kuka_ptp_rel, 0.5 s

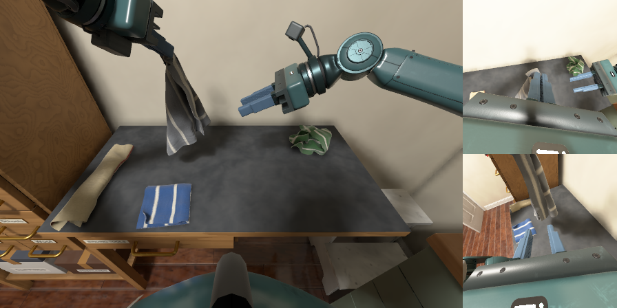R joints 95 47 -84 103 127 -45 -35, 485 -32 1094, 14 86 -49, 99 -17 -2, 31. L joints 124 51 -90 118 -98 65 -130, 491 121 1203, 74 -34 -58, -42 -91 -1, 3. Torso joints 355. Base. Head 0 42. Camera 113 0 1289, 74 0 -67, 0 -100 0

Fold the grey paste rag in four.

R: PTP_REL {A1 -6.89, A2 -0.71, A3 7.89, A4 -4.93, A5 8.03, A6 -0.23, A7 -11.46}
L: GRIP(4.7)
